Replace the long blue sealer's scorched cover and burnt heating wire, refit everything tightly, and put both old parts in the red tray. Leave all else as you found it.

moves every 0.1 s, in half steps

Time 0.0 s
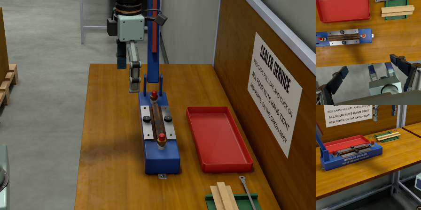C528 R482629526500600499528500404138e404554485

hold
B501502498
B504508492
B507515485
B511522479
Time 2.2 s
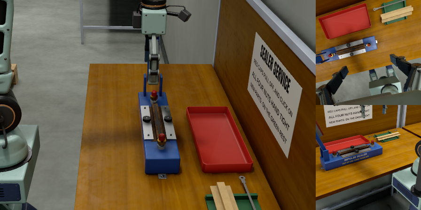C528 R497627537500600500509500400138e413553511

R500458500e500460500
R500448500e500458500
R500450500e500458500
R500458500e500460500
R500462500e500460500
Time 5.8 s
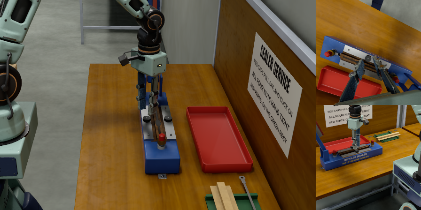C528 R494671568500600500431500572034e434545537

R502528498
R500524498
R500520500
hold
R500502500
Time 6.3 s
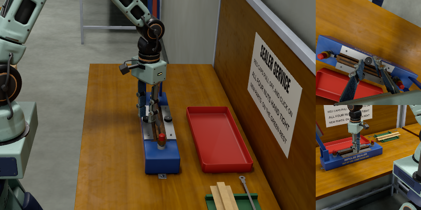C528 R494677568499600500431500572034e437547539

hold
hold
R500500500500500498466
hold
R500500500500500500500
hold
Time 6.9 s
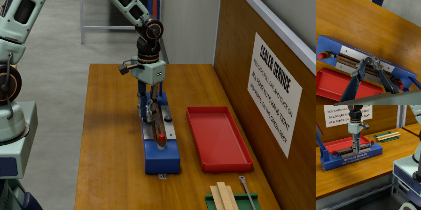C528 R494677568500600500431500572025e436547539

hold
hold
R502500500500496500500
R502502500500482500500
R502504500500460500500
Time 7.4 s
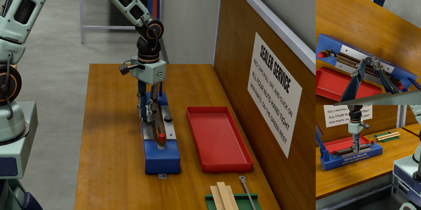C528 R494677568500600500427500568024e437547539

R500506500500426500500
R500506498500396500500
R502506498500384500500
R502506498500382500500
R502506498500382500500
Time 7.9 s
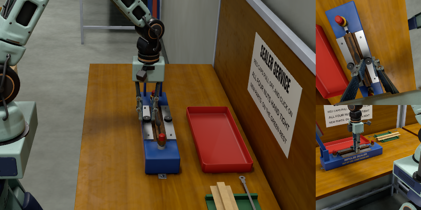C528 R494677568500600500401500484024e440546534

R502506498498382498500
R502506498498382498500
R502506498500380500500
R502506498500380500500
R502506498500382500500
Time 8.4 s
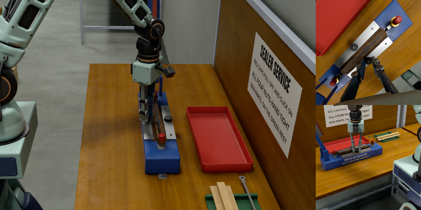C528 R494677568500600500470500405024e444547527

R502506498498384500500
R502506498498382500500
R502504498498380500500
R502504498498382500500
R502504498498382498500
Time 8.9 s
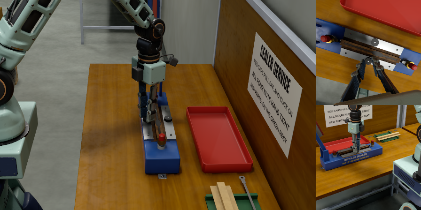C528 R494677568500600501571501429024e449548520

R502502498498380498500
R500502498498382498500e524512467
R500504498498380498500
R500504498500380500500
R500504496500382500500
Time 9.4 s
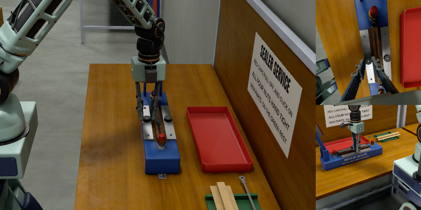C528 R494676568500600500595500532024e455551512

R500504496500382500500
R500504496500380500500
R500504496500382500500
R500506496500382500500
R500506496500384500500
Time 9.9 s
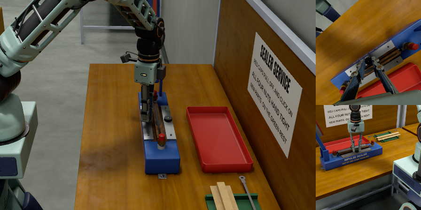C528 R494676568500600500514500599024e461557503

R500506496498390500500
R500506496498430500500
R500506496498476500500
hold
hold
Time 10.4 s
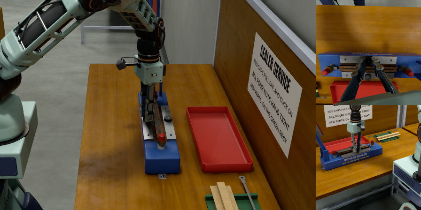C528 R494676568500600501463500593024e465560499

R500502498498518500510
R500500498500542500508
R500498498500576500500
R498498500500602500500e480478529
R500498502500614500500
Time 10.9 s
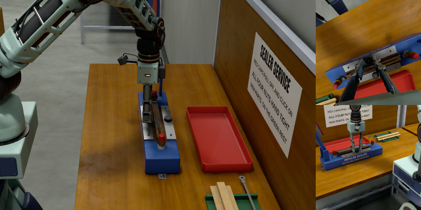C528 R494676568500600501514499599033e461556502

R500500502500616500500
R500500500500618500500
R500500500500618500500
R500500500500616500500
R500500502500616500500
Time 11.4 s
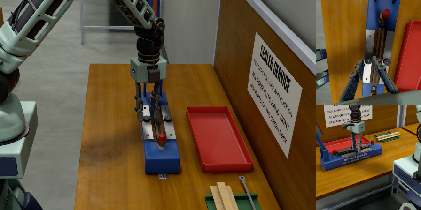C528 R494676568500600500594500533033e454551512

R500500500500618500500
R500500500500618500500
R500500500500618500500
R500500500500618500500
R500500500500616500500
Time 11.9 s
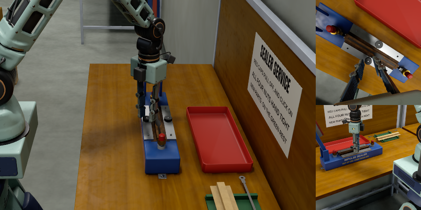C528 R494676568500600500572500430033e449548521

R500500500502618500500
R500500500502616500500
R500500500500618500500e485498519
R500500500500616500500
R500500500500616500500
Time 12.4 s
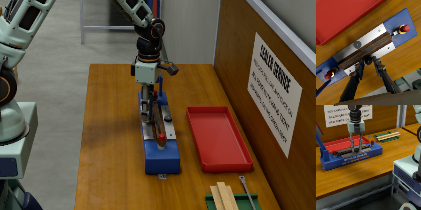C528 R494677568500600500469500405033e444547527

R500500500500616500500
R500500500500616500500
R500500500500616500500
R500500500500614500500
R500502500502614500500
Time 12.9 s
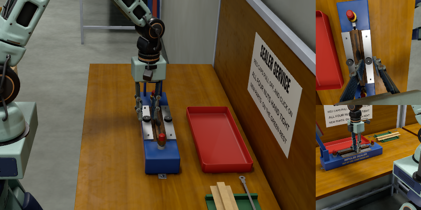C528 R494677568500600500401500484033e440546534

R500502500502616500500
R500500500500618500500
R500500500500608500500
R500502500500566500500
R500502500500524500500
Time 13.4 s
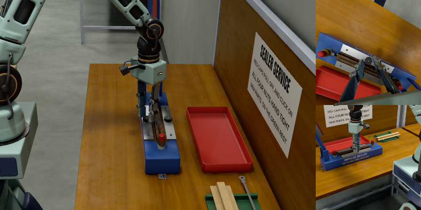C528 R494677568500600500429500571033e436547540

R500500500
hold
hold
hold
R500500500500480500467
R500500500500458500500
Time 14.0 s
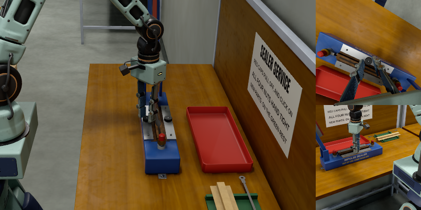C528 R494677568500600500424500565026e436547540

R500500500500426500500
R502500500498398500500
R502500500498386500500
R502500500500384500500
R502500498500382500500
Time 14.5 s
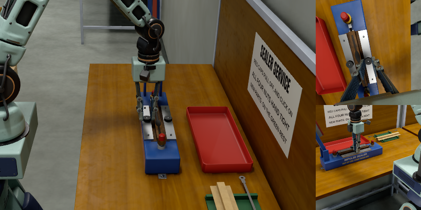C528 R494677568500600500404500473023e439547534

R502498500500384500500e520498469
R502500500500382500500
R502500500500384500500
R502500500500384500500
R502500500500384500500
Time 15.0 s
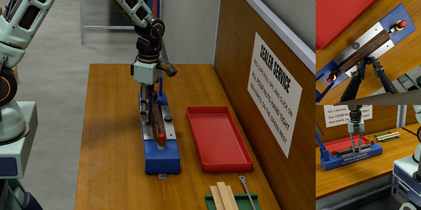C528 R494677568500600500481500402023e444547527

R502500500498384500500
R502500500498382498500
R502500500500382498500
R502500500500382500500
R502500500498384500500
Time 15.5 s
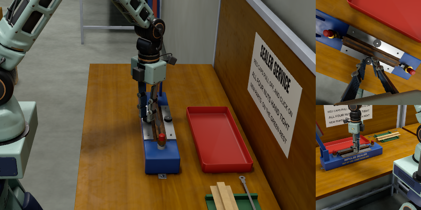C528 R494677568500600500579501438023e449548520

R502500500498384498500e522510469
R502500500500382500500
R502500500500382500500
R500500500500384500500
R500500500500384500500
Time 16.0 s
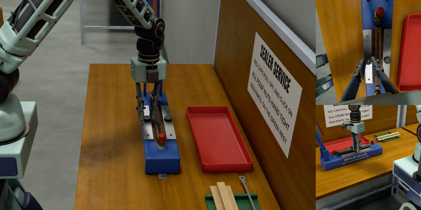C528 R494676568500600500590500543023e455551512

R500500500500382500500
R500500500500384500500
R500500498500384500500
R500500498500384500500
R500500498498384500500
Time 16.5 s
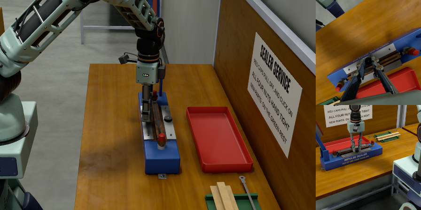C528 R494676568500600500503500600023e461556503

R500500500498394500500e530532466
R500500498498432500500
hold
R500500498500496500500
hold
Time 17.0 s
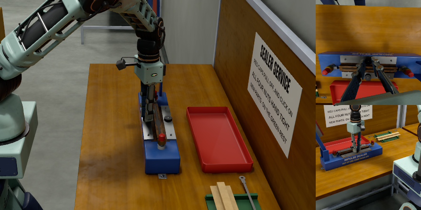C528 R494676568500600500462500592023e465561498

hold
R500500500500520500510
R500498500500544500500
R500498500500576500500
R500500500500602500500
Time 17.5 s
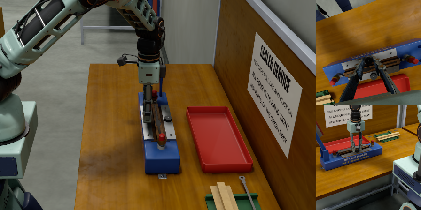C528 R494676568500600500504500600033e463558500

R500500500500616500500
R500500500500616500500
R500500500500618500500
R500500502500618500500
R500498500500616500500
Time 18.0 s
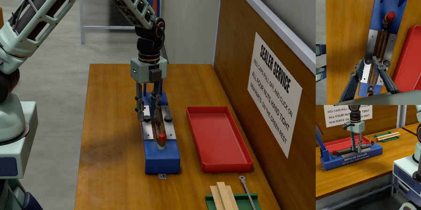C528 R494676568500600500591500542033e456552510

R500498500502616500500
R498500500500616500500
R500500500500616500500
R500500500500616500500
R500500500500616500500
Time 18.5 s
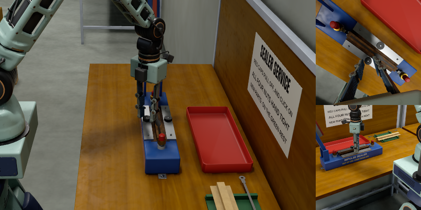C528 R494676568500600500578500438033e450548519

R500500500500616500500
R500500500500616500500
R500500500500616500500
R500500500500618500500e485496521
R500500500500616500500
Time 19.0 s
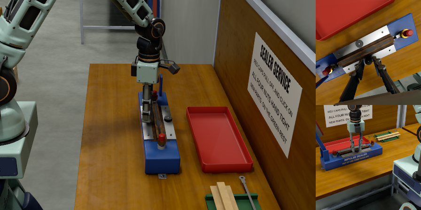C528 R494676568500600500480500402033e445547526

R500500500500614500500
R500500500500616500500
R500500500500616500500
R500502500500616500500
R500502500500618500500
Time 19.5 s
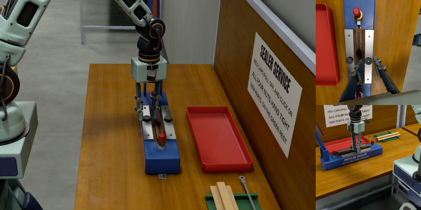C528 R494677568499600500404499473033e441546533

R500500500500618500500
R500500500500616500500
R500502500500616500500
R500502500500608500500
R498500500500568498500
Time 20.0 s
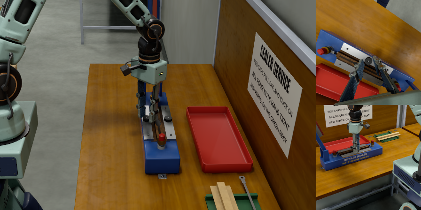C528 R494677568500600500428500569033e437547540

hold
hold
R502500500
R502500500500496500467
R500500500500482500500
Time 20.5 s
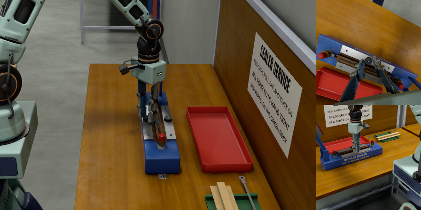C528 R494677568500600500429500570026e436547540

R500500500500460500500
R500500498500426500500
R500500498498398500500e518498471
R500500498498386500500
R502500498500382500500
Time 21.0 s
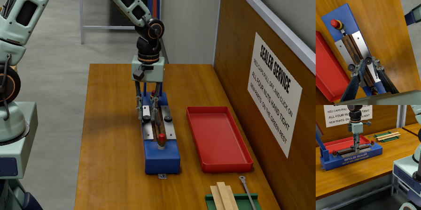C528 R494677568500600500400500495025e439546535

R502500498500382500500
R502500498500382500500
R502500498500382500500
R502500498500384498500
R502500498498384498500
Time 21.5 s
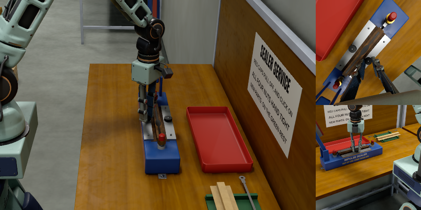C528 R494677568500600500460500409025e443546528

R502500500498382498500
R502500500500384500500
R502500500498384500500
R502500500498382500500
R502500500498382500500
